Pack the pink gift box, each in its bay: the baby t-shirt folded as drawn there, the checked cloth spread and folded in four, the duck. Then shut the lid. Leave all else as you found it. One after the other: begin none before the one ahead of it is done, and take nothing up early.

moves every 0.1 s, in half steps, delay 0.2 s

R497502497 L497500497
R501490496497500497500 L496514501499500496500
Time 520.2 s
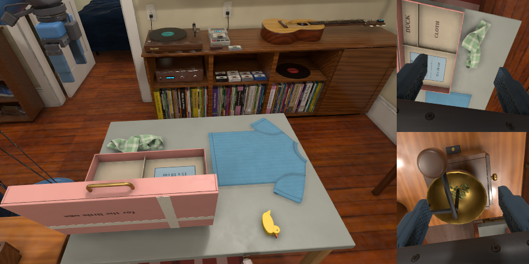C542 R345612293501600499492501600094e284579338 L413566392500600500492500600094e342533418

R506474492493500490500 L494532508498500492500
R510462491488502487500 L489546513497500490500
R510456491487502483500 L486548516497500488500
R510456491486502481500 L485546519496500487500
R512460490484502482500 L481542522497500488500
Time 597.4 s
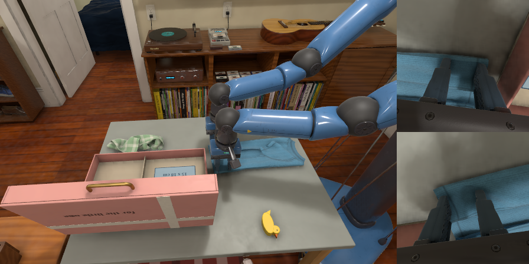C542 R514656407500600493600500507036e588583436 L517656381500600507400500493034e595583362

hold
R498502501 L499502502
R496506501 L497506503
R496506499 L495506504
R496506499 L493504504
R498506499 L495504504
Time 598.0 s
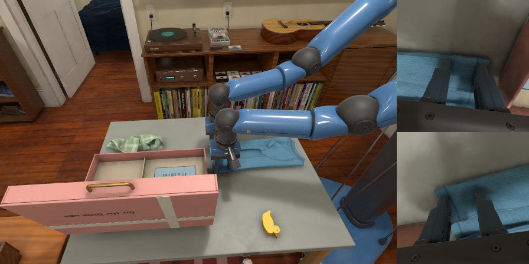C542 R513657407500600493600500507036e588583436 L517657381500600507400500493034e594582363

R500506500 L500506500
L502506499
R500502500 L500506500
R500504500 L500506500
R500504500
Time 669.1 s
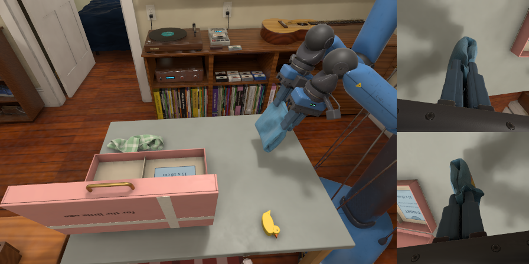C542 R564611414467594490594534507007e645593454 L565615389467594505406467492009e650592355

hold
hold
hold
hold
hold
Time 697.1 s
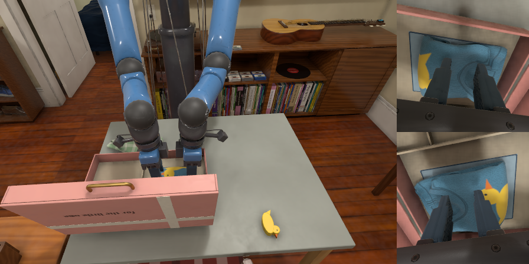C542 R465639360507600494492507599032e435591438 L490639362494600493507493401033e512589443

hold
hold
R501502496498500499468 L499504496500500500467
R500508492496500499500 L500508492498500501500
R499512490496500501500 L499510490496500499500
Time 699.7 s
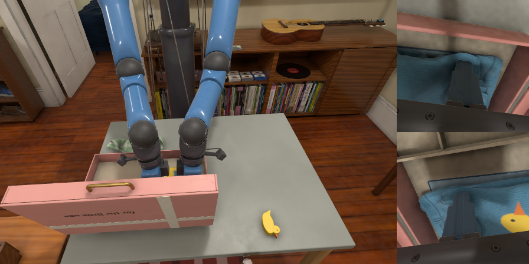C542 R465654352508598483492518598000e434590438 L490654354494598482508483402000e512588442

hold
L500500500
R500502500
L500502500
hold
R500500500 L500502500
R500502500
L500502500
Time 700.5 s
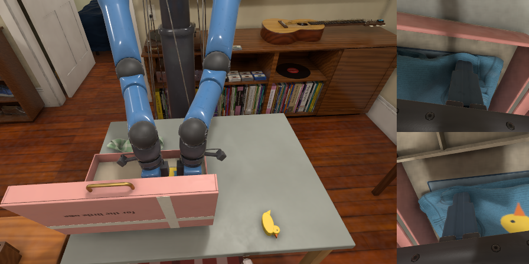C542 R465655352508598483492518598000e435590438 L490655354494598482508483402000e512588442

hold
hold
L500500500
R500502500
L500502500
hold
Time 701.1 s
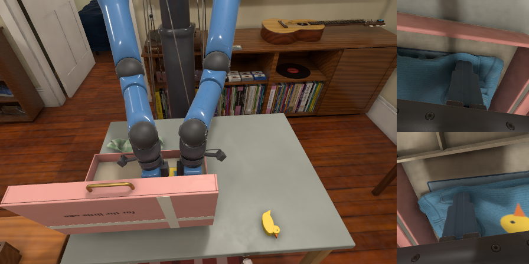C542 R465655352508598483492518598000e435590438 L490655354494598482508483402000e512587442

hold
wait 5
R501502498 L499500498
R501502496 L500502494
R500500494 L500500492
R500500492 L502500491
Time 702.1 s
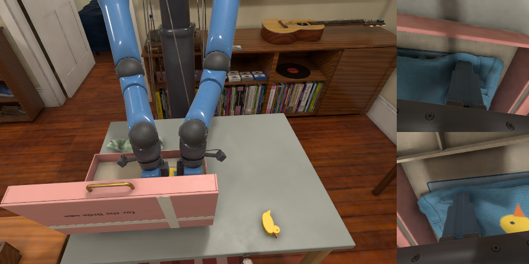C542 R465655352508598483492518598000e435590437 L490655354494598482508483402000e512587441

R500500492 L502500491
R500500492 L500500492
R500502492 L500500494
R500500492 L500500492
R498500492 L500500492
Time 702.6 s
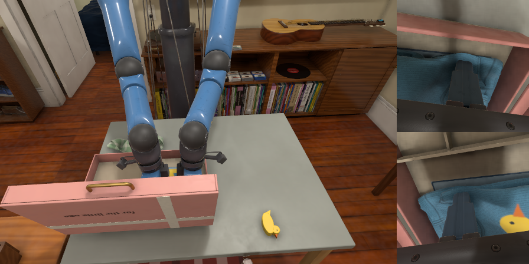C542 R465655350508598483492517598000e435588435 L490656352494598482508483402000e511585439

R498502492 L500500492
R500502492 L502500491
R500502492 L502500491
R500502492 L500500492
R499502490 L500502492
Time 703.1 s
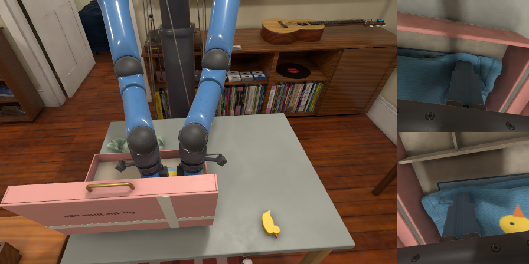C542 R464655348508598483492518598000e435587433 L490656350494598482508483402000e511583437

R500504492
L501500498
hold
hold
hold
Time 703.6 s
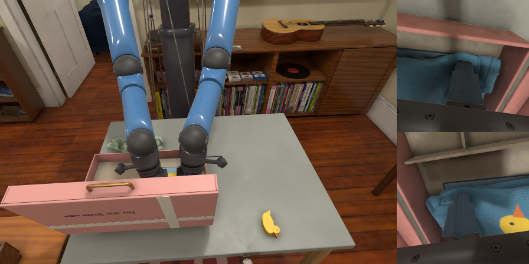C542 R464656346508598483492518598000e436585431 L490656348494598482508483402000e511581435

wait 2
R501502502 L499502502
R500502506 L499502504
R498502509 L500502506
R499504511 L498502509
R499504511 L499502511
R499504511 L501502510
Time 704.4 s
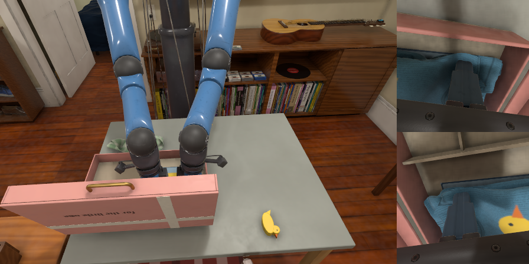C542 R464656347508598483492518598000e436586432 L490656349494598482508483402000e511582436

R499504511 L500502508
R499504511 L498504509
R499504511 L498502509
R499506513 L500502508
R499506513 L500504508
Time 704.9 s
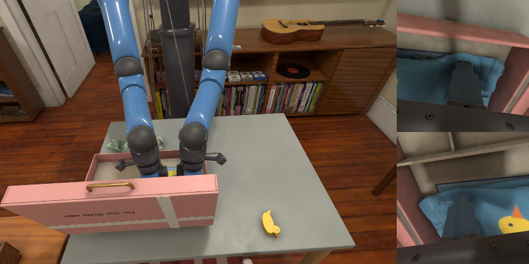C542 R464656349508598483492518598000e435588434 L490656351494598482508483402000e511585438

R499504511 L501504510
R499506511 L499504511
R499506513 L498504509
R499506513 L500504508
R499506511 L501504510
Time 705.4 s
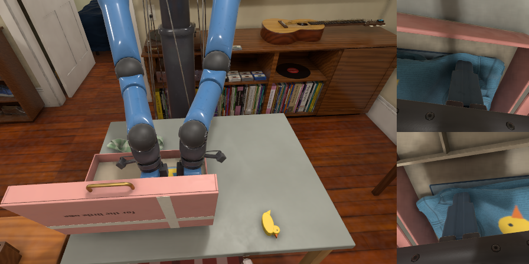C542 R464656351508598483492518598000e434590437 L490656354494598482508482402000e512587441

R497506511 L501504510
R497506513 L501504510
R499506511 L500504508
hold
hold
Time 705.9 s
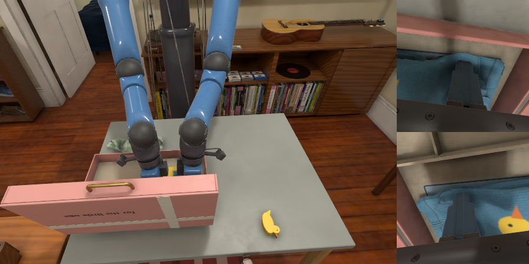C542 R464656353508598482492518598000e434591439 L490656356494598482508482402000e512589443

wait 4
R499500504 L500498500
R502494506 L501492502
R504490505 L501488502
R504486505 L500484500
R503484503 L500484500
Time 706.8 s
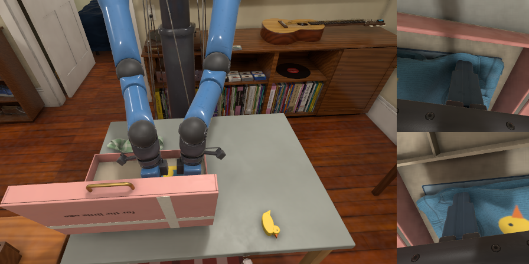C542 R464655354508598483492518598000e434592440 L490655356494598482508483402000e512589444

R502484501502500499512 L500484500500500500512
R502484499 L502486499
R501486498500500500528 L501488498502500499528
R500488494 L500488492
R499490490500500500540 L501488489500500500530
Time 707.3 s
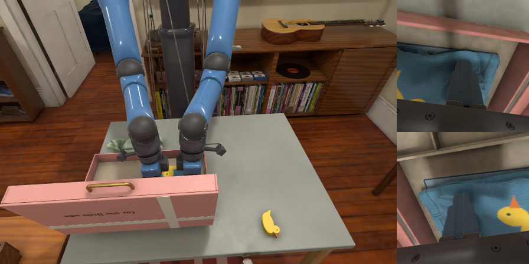C542 R464651355508598484492517598000e434592440 L490651356494598482508483402000e512589444

R501490487500500500528 L503490487
R502492485500500500525 L502490485500500500512
R502494485 L500492485
R501494487 L501496487
R500496492 L500496492
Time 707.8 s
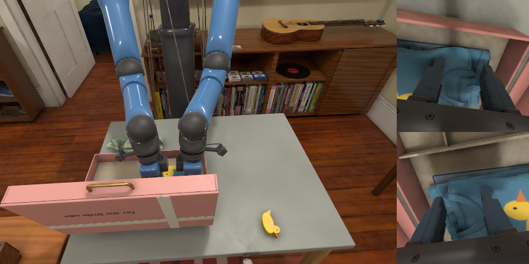C542 R465649352508598484492517598054e435590437 L490648353494598483508483402054e512587441

hold
L500500500
hold
hold
R499504498 L500504500
R501508496 L499508498
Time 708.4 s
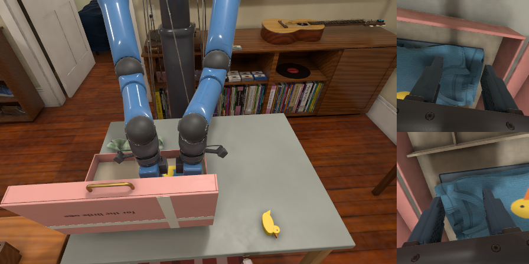C542 R465648350508598484492517598054e435589435 L490648351494598483508483402054e512585439

R503510495 L499510498
R503512495 L499510498
R501514496 L499512498499500498500
R500512494501500502500 L499512498
R500512494 L499514498
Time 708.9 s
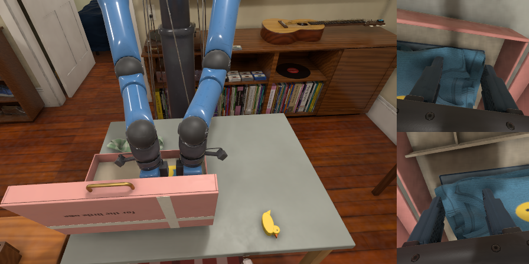C542 R465651348508598484492517598054e435588434 L490651351495598483508483402054e511585439

R502510493 L499512498
R503510495 L501510498
R501508496 L499508498
L500506500
hold
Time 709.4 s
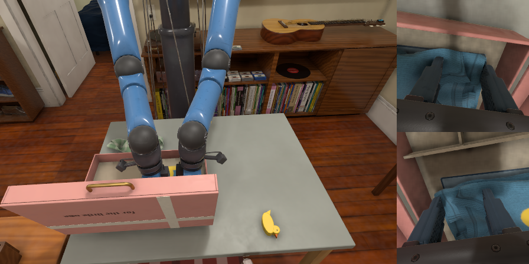C542 R465654347507598484492516598054e436585432 L490654350495598483508483402054e511584437

R500502500
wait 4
R500502500
L500502500
hold
R499502498
R499504498
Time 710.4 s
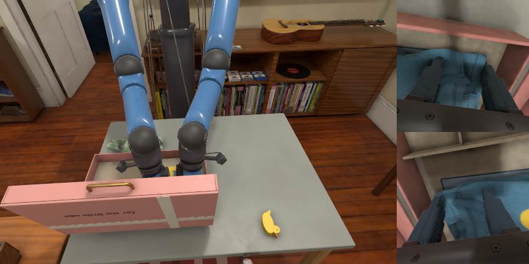C542 R465654347507598484492516598054e436585431 L490655350495598483508483402054e511583437

R500502500500500500500 L499502498
R502502499
hold
hold
hold
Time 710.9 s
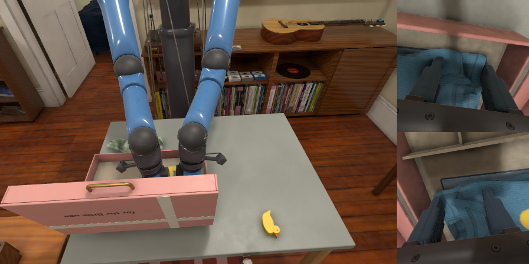C542 R466655347507599484492516598054e436585431 L490655350495598483508483402054e511583437

R499504498 L500502500
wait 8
R500504500
hold
hold
hold
R499506498 L499506498
R501508498 L499508498502500499500
R501510498 L499508498
R499510498
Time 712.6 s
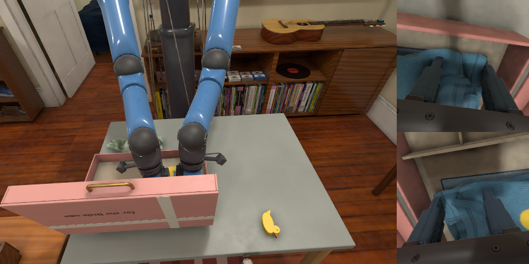C542 R466655346507599485492516598054e437584430 L490655350495598483508484402054e511583437

R499510498 L501508498
R499510498498500501496 L501508498498500501496
L500508500
R500510500496500499492 L500508500498500501492
R500510500 L500508500496500499500
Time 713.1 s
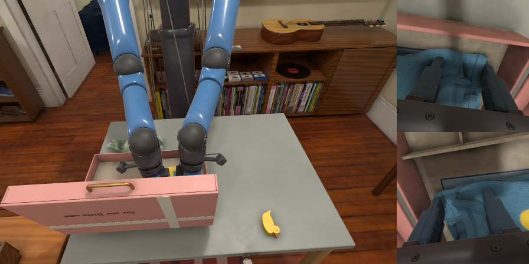C542 R466655346507599485492516598054e437584430 L490655350495599484508484402054e511582436

R500510500494500500495 L500506500494500500496
R500510500494500500500 L500506500494500500500
R499508502494500500496 L500508500494500500495
R499510502494500500500 L500508500494500500500
R500510500494500500500 L501506498494500500500
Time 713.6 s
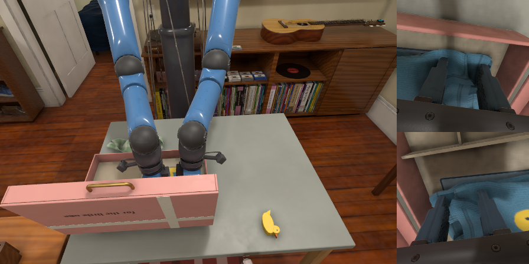C542 R466655347508598481492520598037e436586433 L490655351495598480507480402037e511585438

R500510500
R500510500498500501500
L501508498
hold
R500510500500500500496 L500508500498500499496
R499512502498500499500 L500510500496498499500
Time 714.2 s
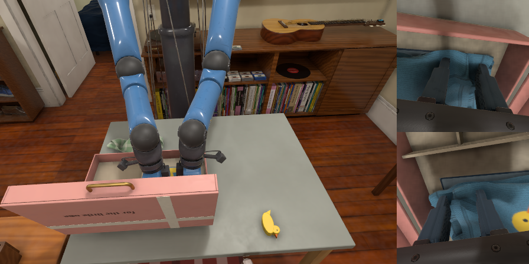C542 R466655347508597477492523597037e436588435 L490655351495597477507478403037e511587441

R499512504494500500490 L501510502493498498491
R500514506492500500500 L501510504491500498500
R499512504489500499497 L501510504489500499496
R499512504487500499500 L499512504487500499500
R499514504485500500495 L499510504485500498496
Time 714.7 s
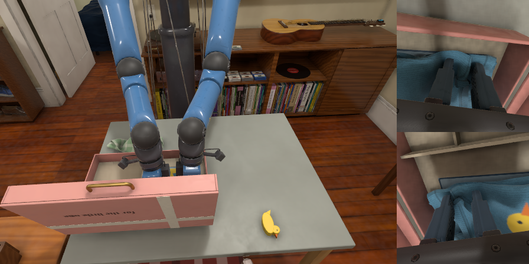C542 R465655348509596473492528596024e435591438 L490655352496596472508472404023e512589444

R500514506487500499500 L500510506487500497500
R500512506492500500496 L502510506491500498496
R498512507 L502510506
R499510504500500500496 L501508504500500500496
R500510506 L499508504
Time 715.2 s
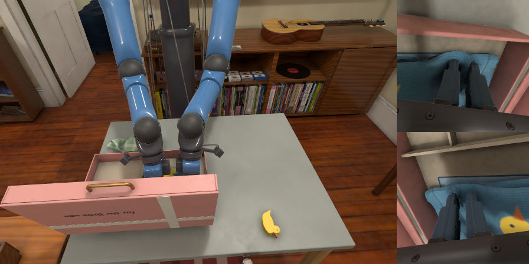C542 R465655349509592463492538592014e433595445 L490655353498592461508462408014e513594452

R500508506 L501506504
L501506504
hold
hold
R499508502502500499497 L501506502500500500497
hold
